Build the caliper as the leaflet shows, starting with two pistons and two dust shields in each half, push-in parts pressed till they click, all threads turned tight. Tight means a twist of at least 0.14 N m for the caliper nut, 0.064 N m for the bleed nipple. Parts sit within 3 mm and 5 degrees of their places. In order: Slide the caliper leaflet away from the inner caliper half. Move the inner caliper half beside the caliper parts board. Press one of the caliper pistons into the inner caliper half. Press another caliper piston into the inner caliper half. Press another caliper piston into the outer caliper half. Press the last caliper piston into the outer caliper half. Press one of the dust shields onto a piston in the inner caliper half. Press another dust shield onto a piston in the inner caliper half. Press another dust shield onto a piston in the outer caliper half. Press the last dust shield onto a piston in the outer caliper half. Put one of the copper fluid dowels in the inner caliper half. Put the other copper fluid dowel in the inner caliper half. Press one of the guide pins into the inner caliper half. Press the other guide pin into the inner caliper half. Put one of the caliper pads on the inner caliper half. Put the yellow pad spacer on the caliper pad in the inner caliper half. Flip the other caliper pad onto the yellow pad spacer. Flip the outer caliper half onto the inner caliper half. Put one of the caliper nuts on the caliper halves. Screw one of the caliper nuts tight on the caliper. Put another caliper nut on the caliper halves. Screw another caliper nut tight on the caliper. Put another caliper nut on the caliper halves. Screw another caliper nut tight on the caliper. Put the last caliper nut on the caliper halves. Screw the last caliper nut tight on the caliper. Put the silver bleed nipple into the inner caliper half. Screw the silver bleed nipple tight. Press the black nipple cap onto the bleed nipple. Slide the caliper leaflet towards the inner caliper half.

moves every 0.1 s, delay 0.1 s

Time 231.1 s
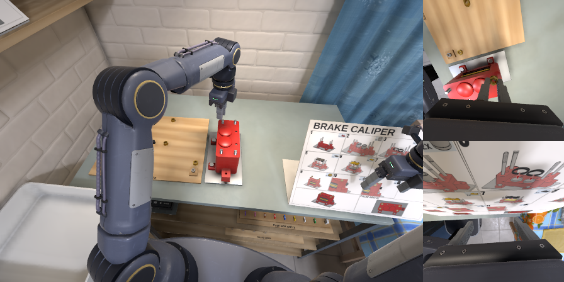C550 R624625308499600500599501490092e572533260 L514619379500600500543500590016e469548316 E512550

L502502500
hold
hold
hold
hold
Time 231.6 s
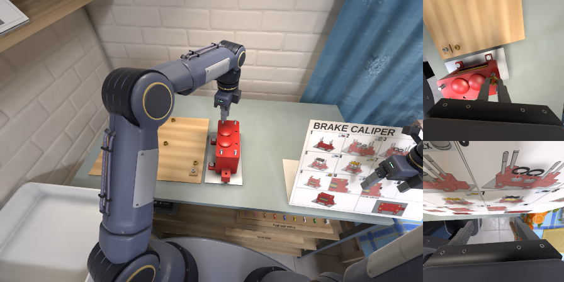C550 R624625308499600500599501490092e572533260 L515620380500600500542500591016e470548316 E512550

L497500499
hold
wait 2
L499502499500500499500
L499505500
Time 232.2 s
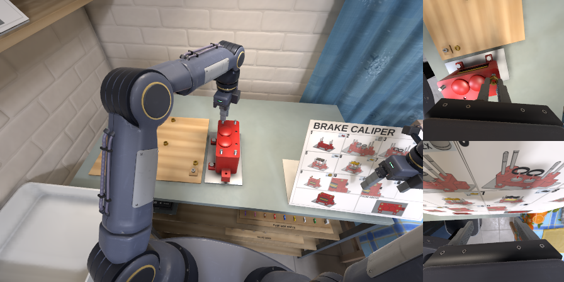C550 R624625308499600500599501490092e572533260 L515620380500600500542500591016e470548316 E512550

L498508500500500499500
L499509499
L499508499
L499508499
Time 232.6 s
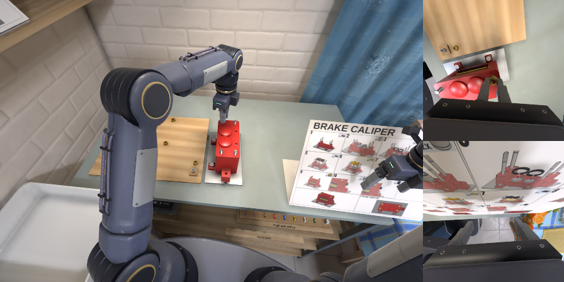C550 R624625308499600500599501490092e572533260 L515624380501600500542499591016e470548317 E512550

hold
L499501499
hold
hold
L499501498500524500500
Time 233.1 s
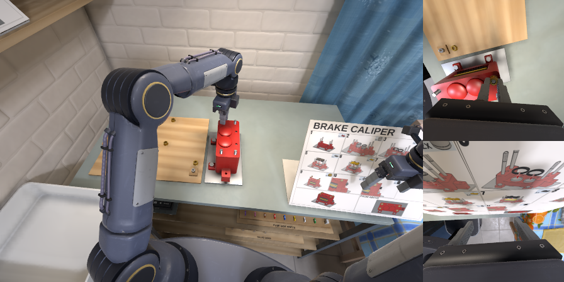C550 R624625308499600500599501490092e572533260 L514625380501600500544499590016e470549317 E512550

L498501498500549500500
L498501498500561499500
L497501498499563500500
L497501498500563500500
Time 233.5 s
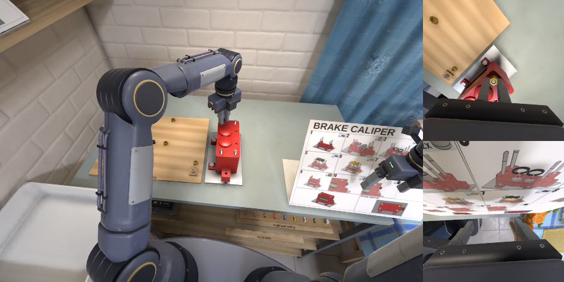C550 R624625308499600500599501490092e572533260 L514625379501600500592500538016e466550320 E512550

L497501499500563500500
L497501499499562500500
L497501500499562500500
L497501500500562500500e488509510
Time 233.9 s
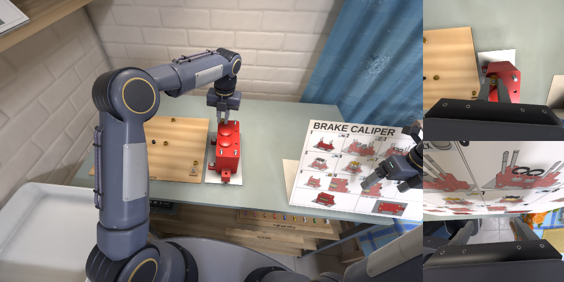C550 R624625308499600500599501490092e572533260 L513625379500600499588500453016e462552322 E512550

L497500501500563500500
L497500501500563500500
L498500501500562500500
L498500501500562500500
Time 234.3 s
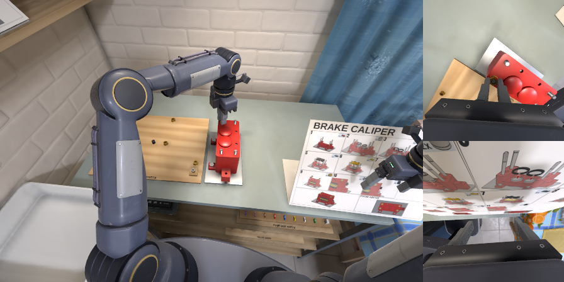C550 R624625308499600500599501490092e572533260 L512625380499600499521500402016e457555326 E512550

L499500502500563500500
L499500502500562500500
L500500501500561500500
L500500501500562500500
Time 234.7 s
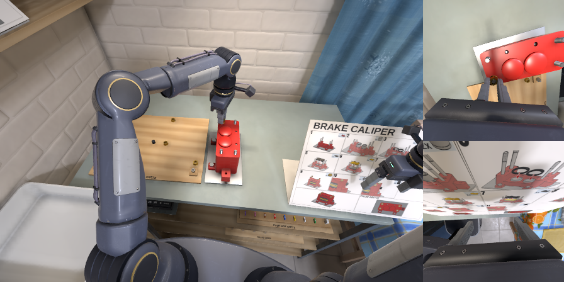C550 R624625308499600500599501490092e572533260 L513625381499600500430500429016e455558329 E512550

L500500501500562500500
L501500501500562500500e494512510
L501500500500561500500
L501500500500561500500
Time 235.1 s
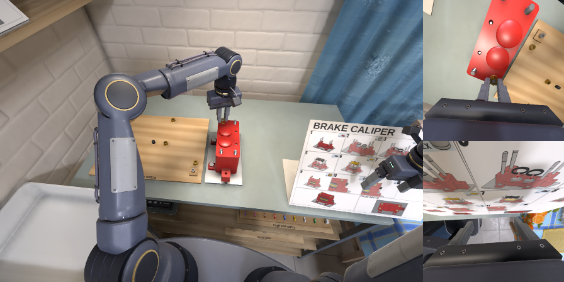C550 R624625308499600500599501490092e572533260 L514625381500600501400500508016e452562332 E512550

L501500499500558500510
L500500499500538500509
hold
hold
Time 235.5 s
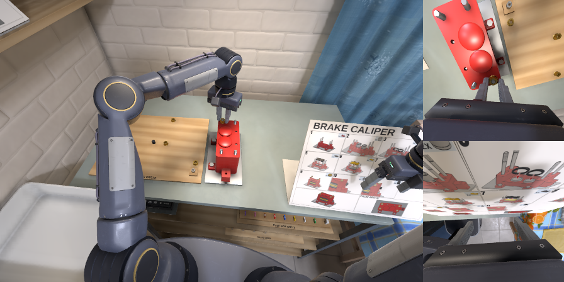C550 R624625308499600500599501490092e572533260 L514625381500600501413499550026e451564333 E512550

L500499499500496500500
L499499499500476500500
L498499499500453500500
L497499498500440500500
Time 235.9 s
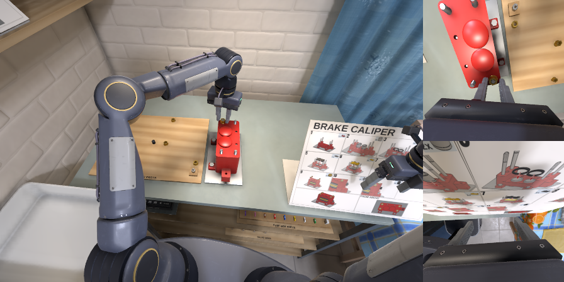C550 R624625308499600500599501490092e572533260 L514625381500600501402499519025e452563332 E512550

L497499498500439500500e504494495
L497499498500439500500
L498499498500439500500
L499499498500439500500
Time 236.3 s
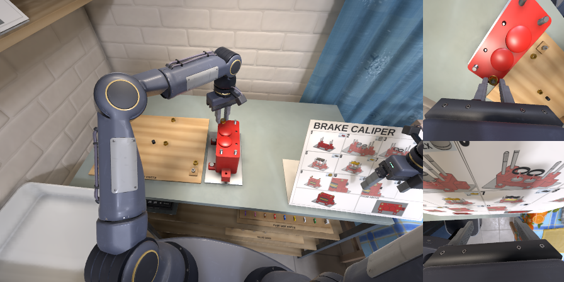C550 R624625308499600500599501490092e572533260 L513625381499600500421499438025e454559330 E512550

L499499497500438501500
L499499497500438501500
L500499498500440500500
L500499498501438500500
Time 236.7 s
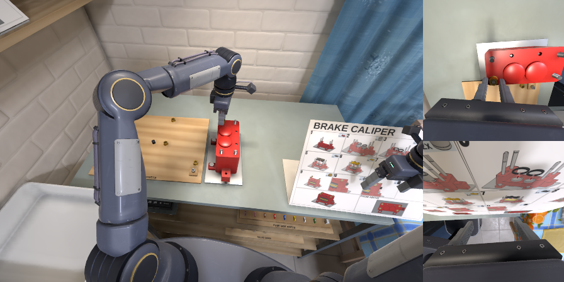C550 R624625308499600500599501490092e572533260 L513625380499600499498499400025e457556327 E512550

L500499498500439500500e506495496
L500499498500438500500
L500499499500439500500
L501499499500440500500
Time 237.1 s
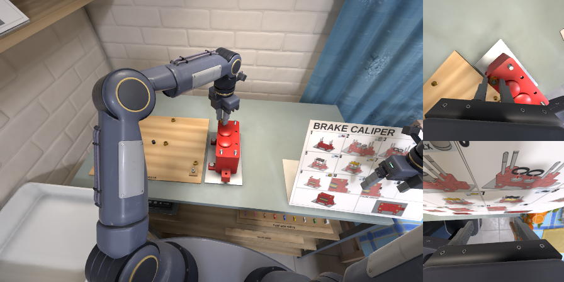C550 R624625308499600500599501490092e572533260 L513625380500600499575499434025e460553324 E512550

L501499499500439500500
L500499499500439500500
L500499499500439500500
L500499500500439500500
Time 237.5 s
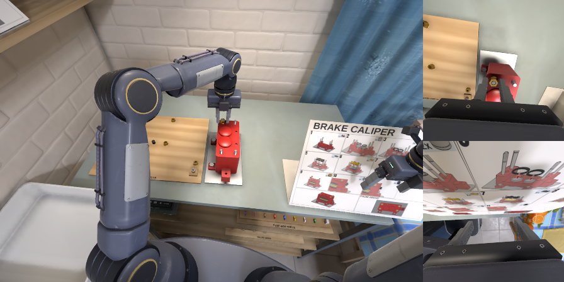C550 R624625308499600500599501490092e572533260 L513625380501600499599499514025e464551321 E512550

L500499500500438500500
L499499500500439500500
L499499499500439500500e509497494
L499499499501438500500
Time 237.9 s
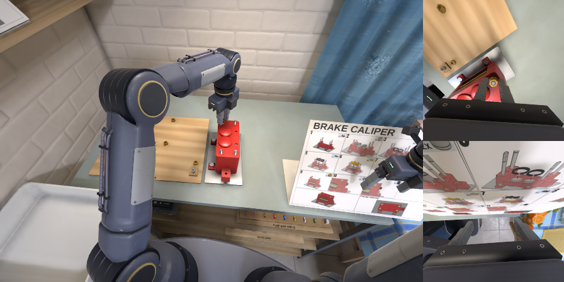C550 R624625308499600500599501490092e572533260 L514625380501600500543500590025e469549318 E512550

L499499499501442500475
L499499500500463500500
L499500500500485500500
hold
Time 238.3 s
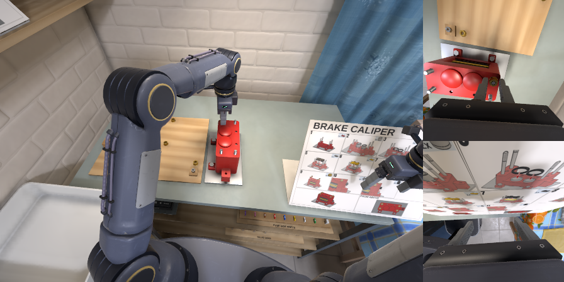C550 R624625308499600500599501490092e572533260 L514625380501600501499499600016e472548316 E512550

hold
L499500499500501500500
hold
hold
L499500499500525500500
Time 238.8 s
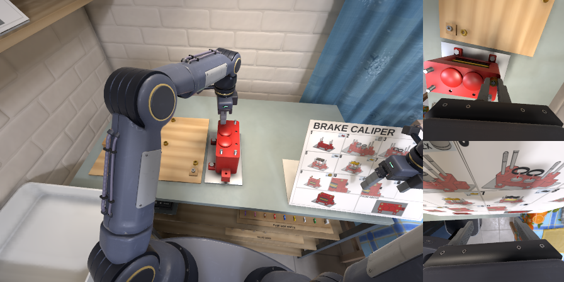C550 R624625308499600500599501490092e572533260 L514625380501600500500500600016e471548316 E512550

L499500499500549500500
L499500499500561500500
L499500499500562500500
L499500499500562500500
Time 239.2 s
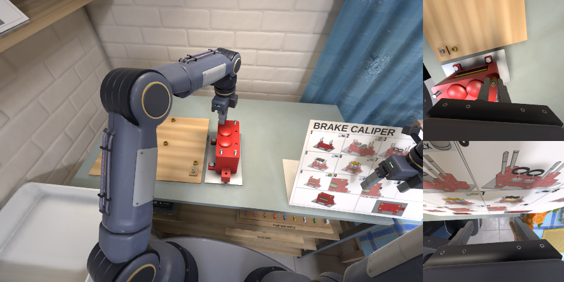C550 R624625308499600500599501490092e572533260 L514625380501600500561500579016e468549318 E512550

L499500499500562500500
L499500499500562500500e488507511
L499500499500563500500
L499500499500562500500
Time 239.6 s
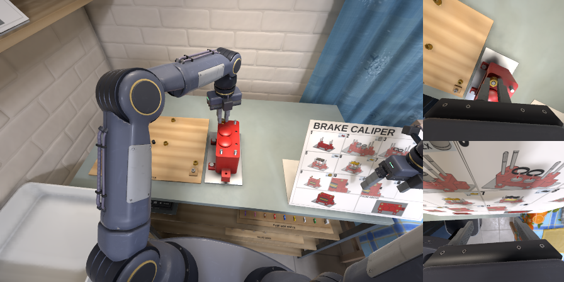C550 R624625308499600500599501490092e572533260 L513625380500600499600500503016e463552322 E512550

L499500499500562500500
L499500499500563500500
L499500499500561500500
L499500499499562500500
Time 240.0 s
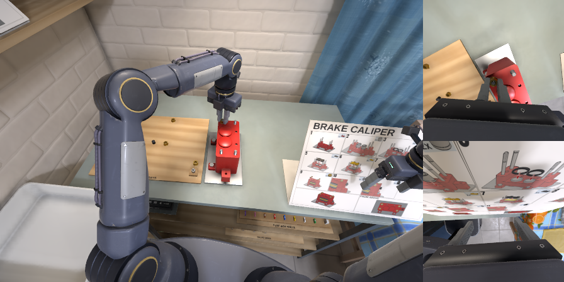C550 R624625308499600500599501490092e572533260 L513625380499600499557500418016e460554325 E512550

L499500499499562500500
L499500499500563500500
L499500499500563500500
L499500499500562500500
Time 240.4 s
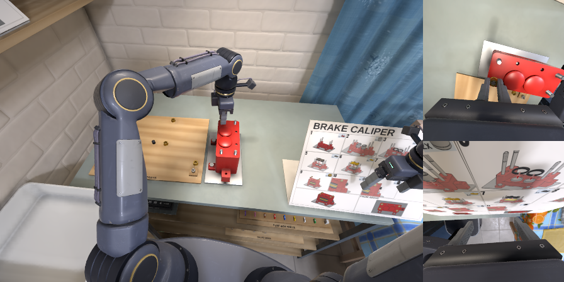C550 R624625308499600500599501490092e572533260 L513625380499600500472500404016e457557327 E512550

L499500499500562500500e491511509
L499500499500563500500
L499500499499563500500
L499500499500562500500
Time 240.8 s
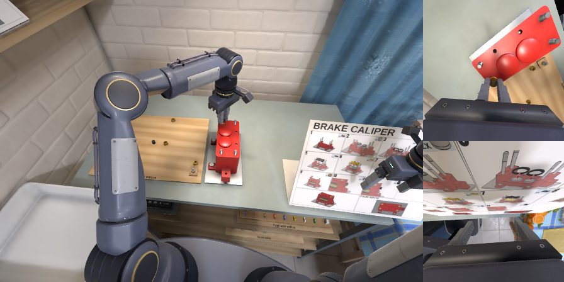C550 R624625308499600500599501490092e572533260 L513625380499600501408499461016e453560330 E512550

L499500499500561500500
L499500499500561500500
L499500499500557500510
L499500499500537500509
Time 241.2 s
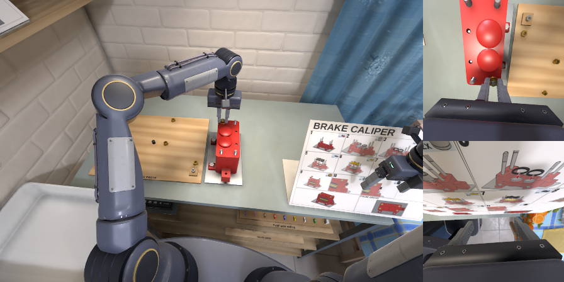C550 R624625308499600500599501490092e572533260 L514625380500600501406499535016e451563333 E512550

L499500499500515500500
hold
L499499499500496500500
L499499499500475500500
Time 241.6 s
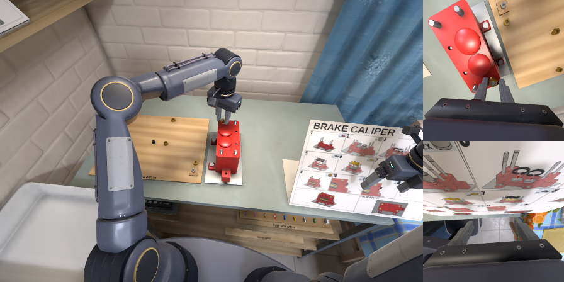C550 R624625308499600500599501490092e572533260 L513625380500600501417499556025e450564333 E512550

L499499500500453500500e505496498
L500499499500442500500
L500499499500439500500
L500499499500438500500
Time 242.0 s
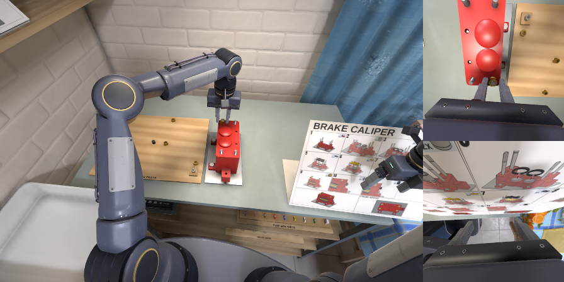C550 R624625308499600500599501490092e572533260 L513626380499600501402499483025e453561331 E512550

L499499499500439500500
L499499499500438500500
L499498499500438500500
L499499499500439500500e507496496
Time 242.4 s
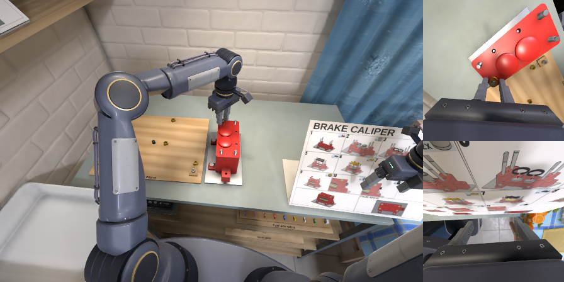C550 R624625308499600500599501490092e572533260 L513625380499600500450499414025e456557328 E512550

L499500499500439501500
L500500499500438501500
L500499499500437500500
L500499499501439500500
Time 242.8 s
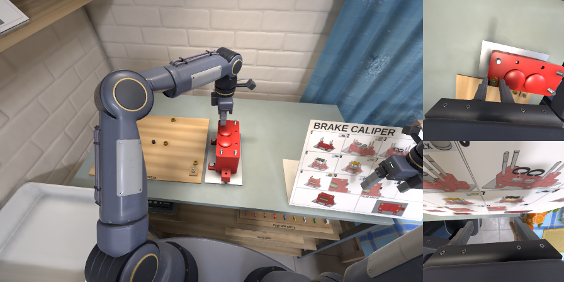C550 R624625308499600500599501490092e572533260 L513625380499600499524499403025e459555326 E512550

L499499499500439500500
L500499499500439500500
L499499499500438500500
L499499499500439500500e506495495
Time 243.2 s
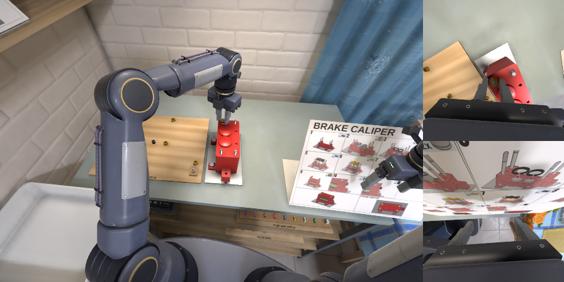C550 R624625308499600500599501490092e572533260 L514625380500600499590499456025e463552323 E512550

L499499499500439500500
L499500499500439500500
L500500499500439500500
L500499499501439500500
